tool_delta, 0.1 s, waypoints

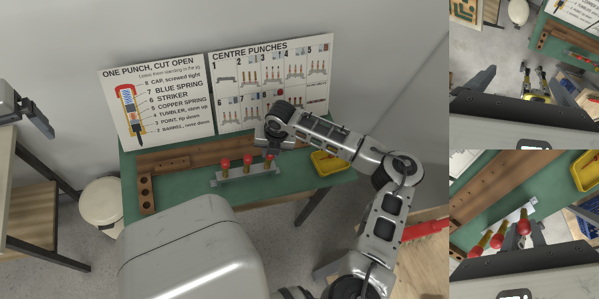R 137 873 441, 0 100 0, 99 0 -13, 26. L -367 484 270, 0 100 0, 95 0 31, 110. Base. Camera 1024, 0 89 46, 100 0 0

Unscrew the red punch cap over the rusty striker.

R500500501500500444474 L501500500 B500500500
